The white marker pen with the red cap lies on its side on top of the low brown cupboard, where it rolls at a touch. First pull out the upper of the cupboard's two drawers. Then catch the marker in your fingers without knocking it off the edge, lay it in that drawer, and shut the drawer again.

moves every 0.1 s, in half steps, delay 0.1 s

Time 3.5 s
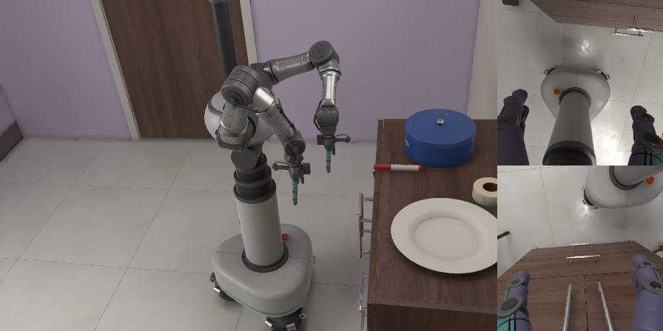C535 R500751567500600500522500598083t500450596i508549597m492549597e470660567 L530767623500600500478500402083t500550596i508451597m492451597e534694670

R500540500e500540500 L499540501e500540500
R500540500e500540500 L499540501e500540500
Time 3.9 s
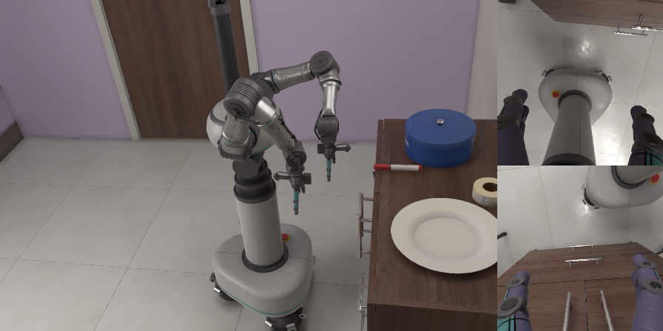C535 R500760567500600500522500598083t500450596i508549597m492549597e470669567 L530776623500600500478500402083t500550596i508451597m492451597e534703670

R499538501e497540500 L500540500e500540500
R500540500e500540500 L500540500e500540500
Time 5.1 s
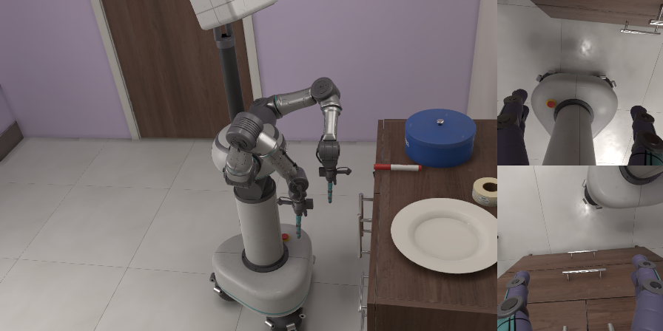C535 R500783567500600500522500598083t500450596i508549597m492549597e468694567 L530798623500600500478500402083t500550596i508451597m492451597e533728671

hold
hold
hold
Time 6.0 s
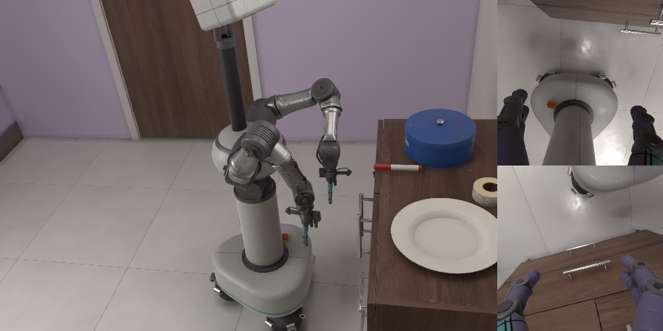C535 R507794565507600505541492591066t500461596i508538597m492538597e478700564 L530799623500600500478500402083t500550596i508451597m492451597e533728671

R530548492512532489500t500506500i500489500m500489500
R527544495509532489500t500505500i500489500m500489500
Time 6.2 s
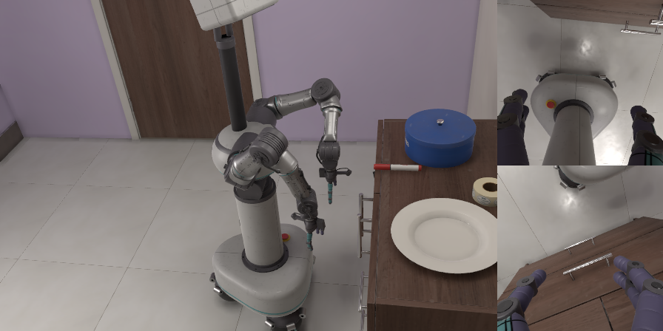C535 R511799564511599509551486585055t500466596i508532597m492532597e483704560 L530799623500600500478500402083t500550596i508451597m492451597e533728671

R524542494510532491500t500506500i500489500m500489500
R519540494512532489500t500507500i500495500m500495500
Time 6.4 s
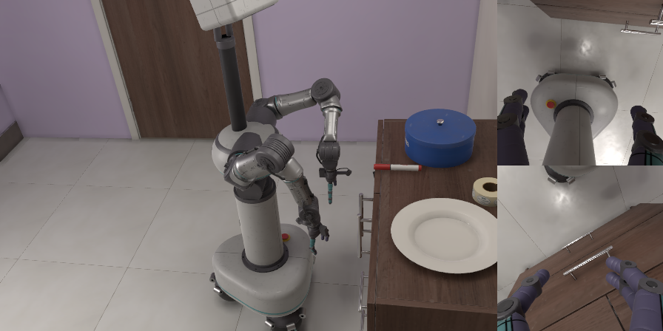C535 R515805563518598511563480575044t500469597i508524597m492524597e488711557 L530799623500600500478500402083t500550596i508451597m492451597e533728671

R514536495512530489500t500508500i500495500m500495500
R513532497511530488500t500508499
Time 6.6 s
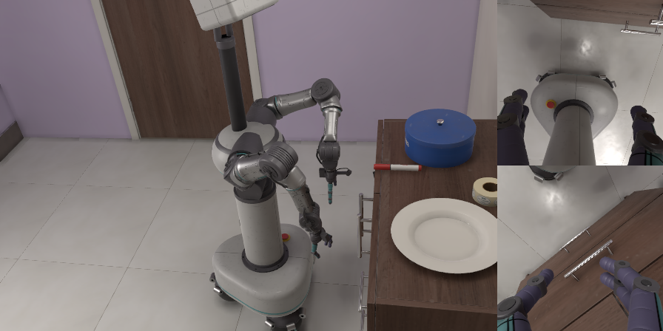C535 R516809563523596513571474566037t500474597i508522597m492522597e489715554 L530799623500600500478500402083t500550596i508451597m492451597e533728671

R511532498512532487500t500502499i500494499m500494499
R511532498513532488500t500514496i500487496m500487496
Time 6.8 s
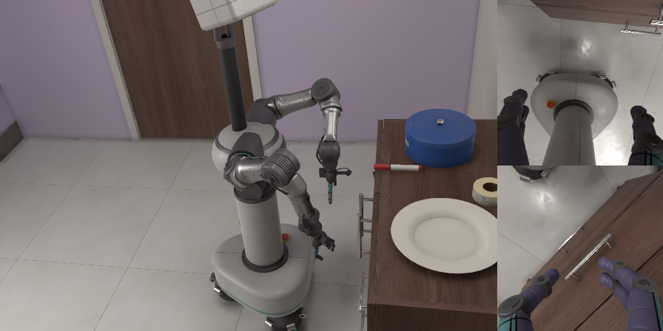C535 R517812563528595514575469558031t500477596i508520597m492520597e490717553 L530799623500600500478500402083t500550596i508451597m492451597e533728671

R514532498512530489500t500503500i500500499m500500499
R516534500512530489500i500504501m500504501
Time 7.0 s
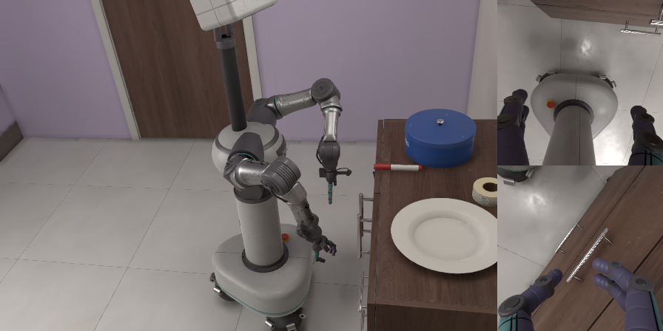C535 R519816562534593515580463547019t500482595i508513595m492513595e489721550 L530799623500600500478500402083t500550596i508451597m492451597e533728671

R517534498512530489500
R519534497512532489500i500503501m500503501
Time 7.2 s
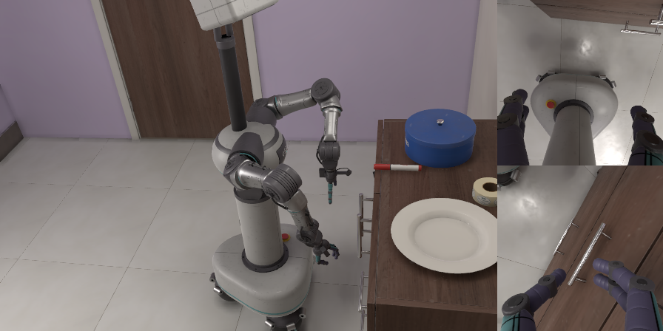C535 R521820562539591515583458536024t500482596i508517596m492517596e490726547 L530799623500600500478500402083t500550596i508451597m492451597e533728671

R521536500512532489500t500499500
R521538500512532489500
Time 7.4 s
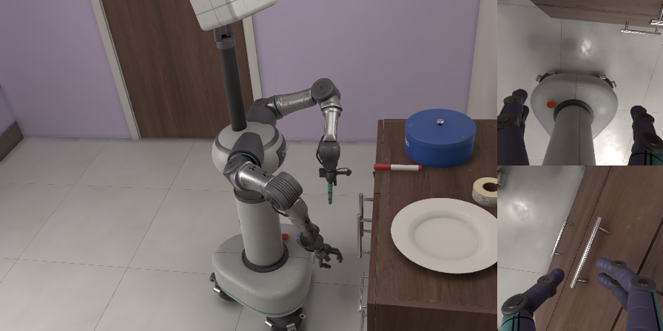C535 R523823562545588514585453523027t500481596i508519597m492519597e490731545 L530799623500600500478500402083t500550596i508451597m492451597e533728671

R523538499510532491500
R526538499510530491500
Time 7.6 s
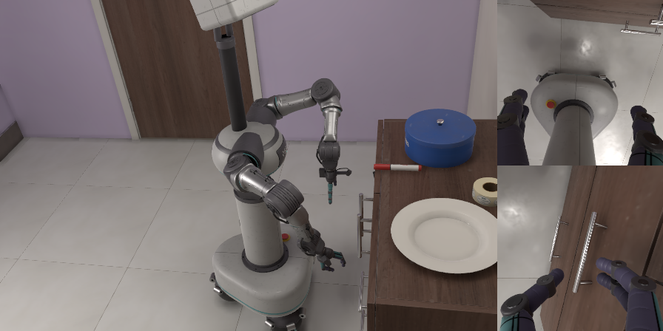C535 R526828562550586512585449510027t500480596i508519597m492519597e490737544 L530799623500600500478500402083t500550596i508451597m492451597e533728671

R526538499510530491500
R523534499510528491500
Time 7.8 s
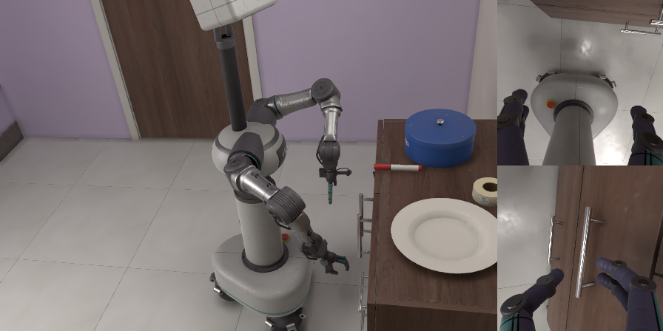C535 R529832562554584509584446498027t500480596i508519597m492519597e491743543 L530799623500600500478500402083t500550596i508451597m492451597e533728671

R518526500507522493500
R513518499504516496500
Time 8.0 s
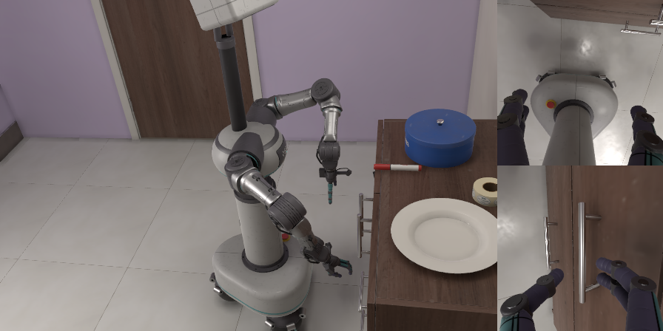C535 R532836561558581506581443486027t500480596i508519597m492519597e491750544 L530799623500600500478500402083t500550596i508451597m492451597e533728671

R507510499503508497500
hold
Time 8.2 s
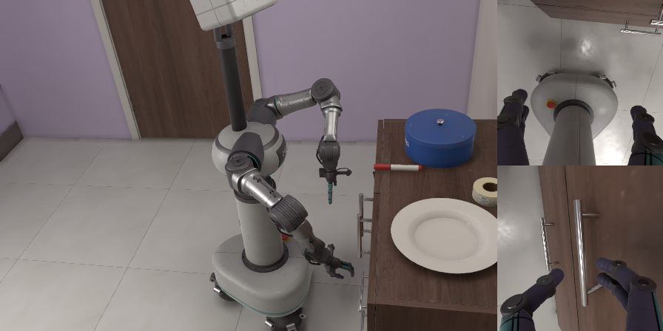C535 R532837561559581505580443483027t500480596i508519597m492519597e492751544 L530799623500600500478500402083t500550596i508451597m492451597e533728671

hold
hold
R514518504
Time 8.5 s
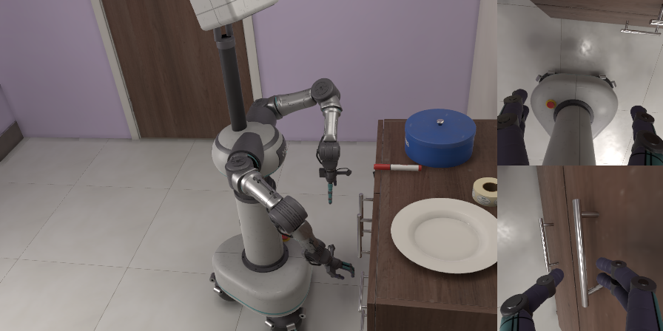C535 R533838561559581505580443482027t500480596i508519597m492519597e491752544 L530799623500600500478500402083t500550596i508451597m492451597e533728671

R532540506
R541552507
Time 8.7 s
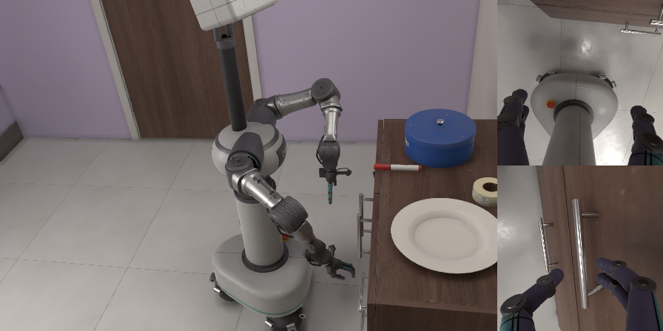C535 R535841562559581505580443482027t500480596i508519597m492519597e494756546 L530799623500600500478500402083t500550596i508451597m492451597e533728671

R541554507
R538550507
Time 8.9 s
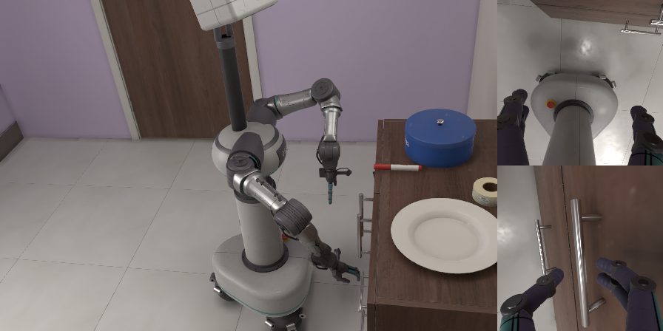C535 R539845562559581505580443482027t500480596i508519597m492519597e495759548 L530799623500600500478500402083t500550596i508451597m492451597e533728671

R534544505t500501500i500498500m500498500
R530540503t500505500i500495500m500495500
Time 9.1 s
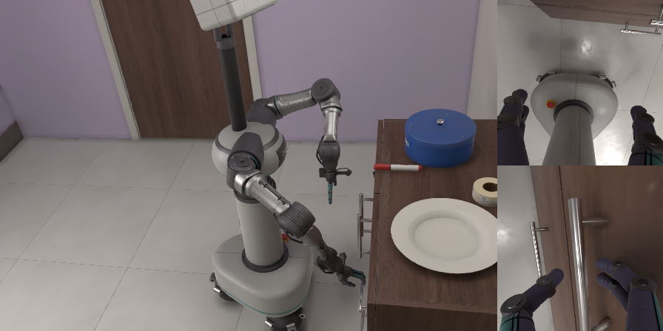C535 R543851563559581505580443482027t500480596i508519597m492519597e497765552 L530799623500600500478500402083t500550596i508451597m492451597e533728671

R525534502i500495500m500495500
R516520500t500504500i500495500m500495500
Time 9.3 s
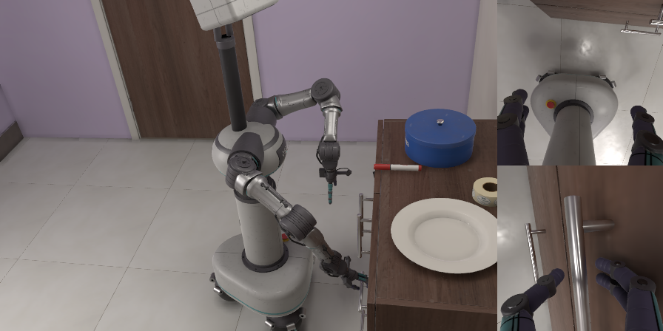C535 R547856563559581505580443482022t500483596i508516597m492516597e498773556 L530799623500600500478500402083t500550596i508451597m492451597e533728671

R504506499t500504500i500494500m500494500
Rt500504500i500494500m500494500
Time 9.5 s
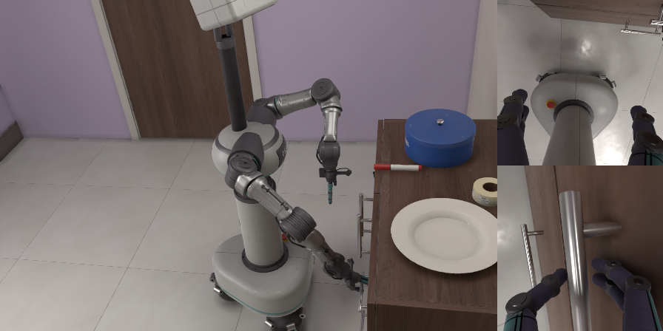C535 R548858563559581505580443482018t500485596i508514597m492514597e498774557 L530799623500600500478500402083t500550596i508451597m492451597e533728671

Rt500504500i500494500m500494500
Rt500504501i500494500m500494500
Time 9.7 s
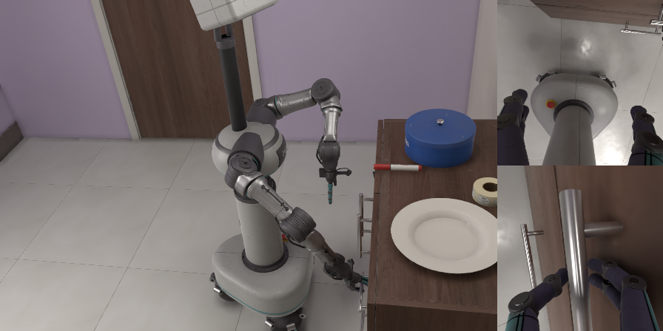C535 R548858563559581505580443482013t500487596i508511597m492511597e498774557 L530799623500600500478500402083t500550596i508451597m492451597e533728671

Rt500504501i500494500m500494500
Rt500505500i500494500m500494500
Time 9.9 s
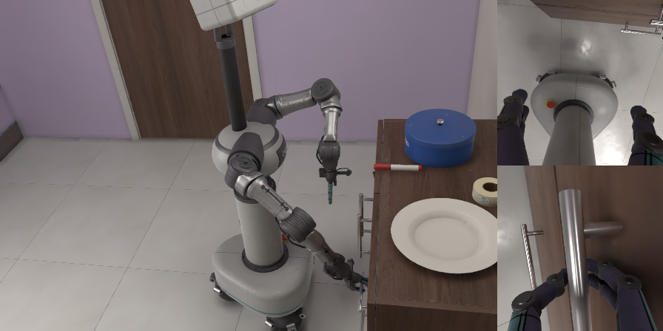C535 R548858563559581505580443482006t500490596i508507597m492507597e498774557 L530799623500600500478500402083t500550596i508451597m492451597e533728671

R497500500t500506500
R486500505t500506499
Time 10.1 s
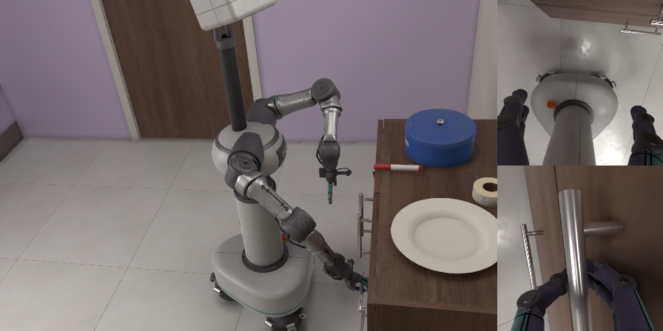C535 R548858563559581505580443482001t500492597i508505597m492505597e498774557 L530799623500600500478500402083t500550596i508451597m492451597e533728671

R471500507t500509495i500492496m500492496
R463498506t500519487i500483490m500483490
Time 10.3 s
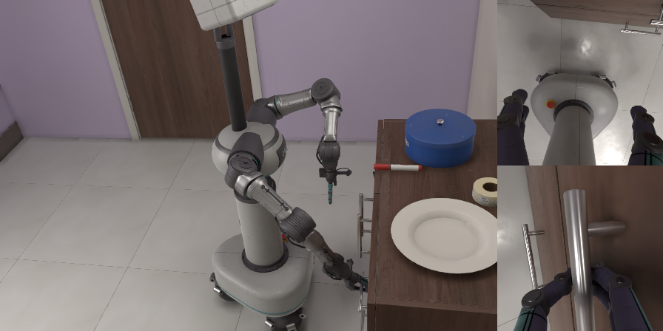C535 R547858564559581505580443482000t500495596i508503597m492503597e497774556 L530799623500600500478500402083t500550596i508451597m492451597e533728671

R451500511t500526477i500473481m500475482
R427502517t500522479i500470478m500471479
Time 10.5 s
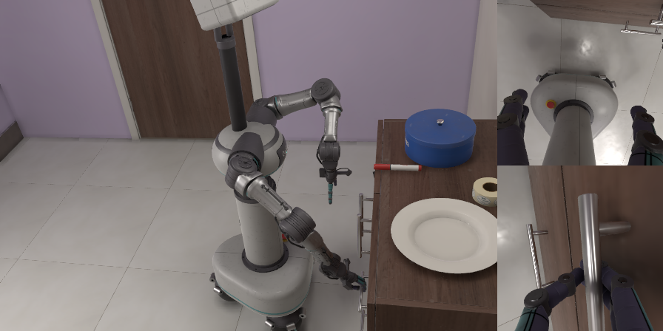C535 R545858564559580505580442482000t500502592i508506598m492505598e497773555 L530799623500600500478500402083t500550596i508451597m492451597e533728671

R411502520t500515485i500471479
R404500521i500474481m500476482e465500469
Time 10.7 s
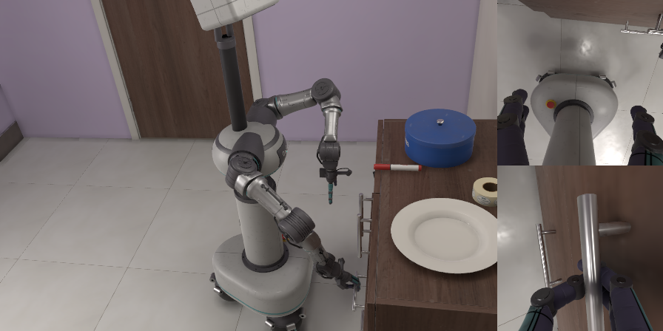C535 R539858565559581505580443482000t500508589i508502596m492501595e496771553 L530799623500600500478500402083t500550596i508451597m492451597e533728671

R401500521i500478485m500480486
R401502521t500513488i500478485m500480486
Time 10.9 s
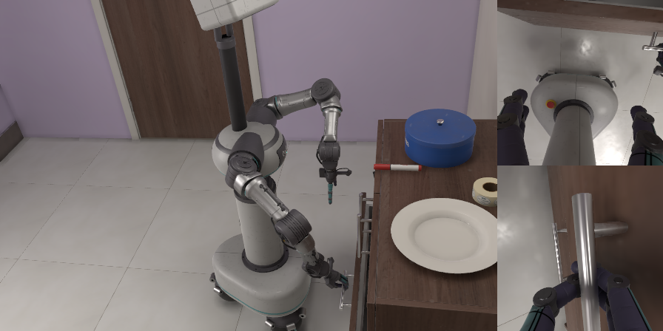C535 R527858568559581505580443482000t500510587i508497593m492495592e491771549 L530799623500600500478500402083t500550596i508451597m492451597e533728671

R401502521t500513490
R398502521m500480486
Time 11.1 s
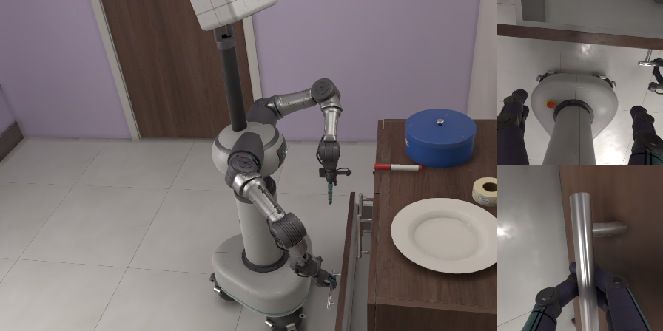C535 R520858570559580505580442482000t500511587i508497593m492495592e489771548 L530799623500600500478500402083t500550596i508451597m492451597e533728671

R399502522t500513488i500477484
R405502520t500513486i500477483m500479484
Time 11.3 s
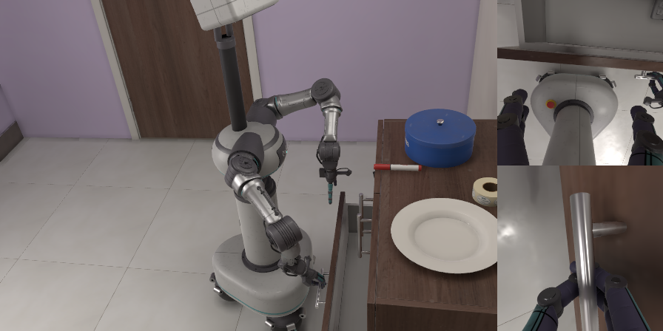C535 R511858572559580505580442482000t500511589i508497594m492495593e486773546 L530799623500600500478500402083t500550596i508451597m492451597e533728671

R414502517t500514485
R430502514m500479484
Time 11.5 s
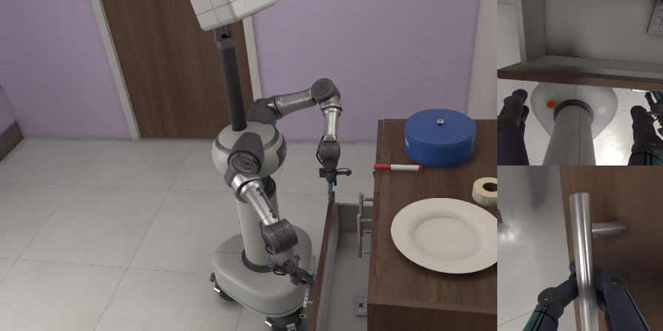C535 R502858574559580505580442482000t500511589i508497595m492495594e483774546 L530799623500600500478500402083t500550596i508451597m492451597e533728671

R445502511t500513488i500477483
R466500506t500512489m500481486
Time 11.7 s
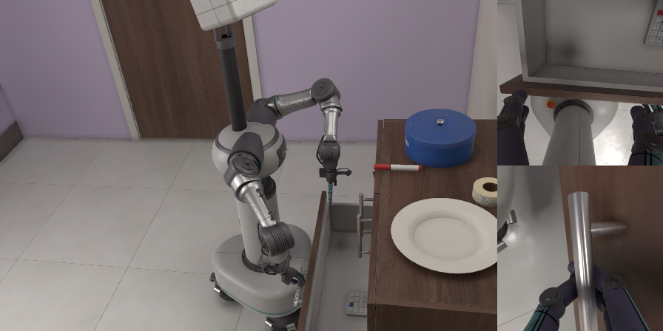C535 R495858575559581505580443482000t500512587i508495594m492493593e480776546 L530799623500600500478500402083t500550596i508451597m492451597e533729671

Ri500479484
Rt500513487
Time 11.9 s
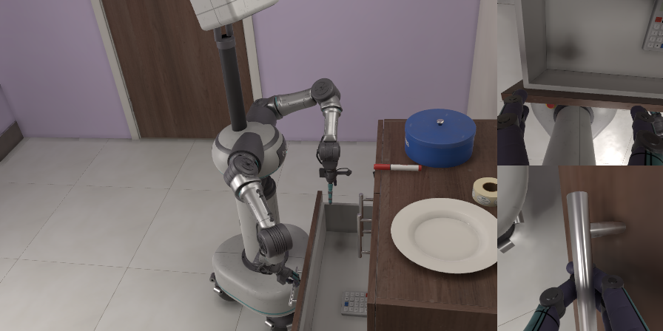C535 R492858576559581505580443482000t500512588i508494594m492492593e479777546 L530799623500600500478500402083t500550596i508451597m492451597e533728671

Ri500480485
Rt500512489i500484490m500486490
R493500501t500504497i500494497m500495497
R497500500t500499500i500499500m500499500
R500500497i500499499m500500499
